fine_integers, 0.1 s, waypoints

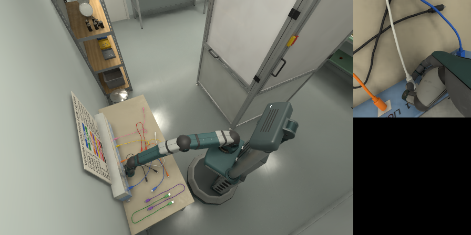R 594 539 44, 79 12 -60, -60 34 -72, 2, tips 19 34 106, 19 57 109, 7 45 62. Base. Camera 97 591 1283, 30 -45 -84, -82 -57 1
59404,53891,4376,-13538,18165,-5329,162,1895,3423,10622,1857,5693,10863,662,4477,6246,0,0,0

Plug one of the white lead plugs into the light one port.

60028,54793,4536,-13494,18123,-5341,0,2081,5507,9321,2335,3685,9461,659,4479,6236,-58,0,5
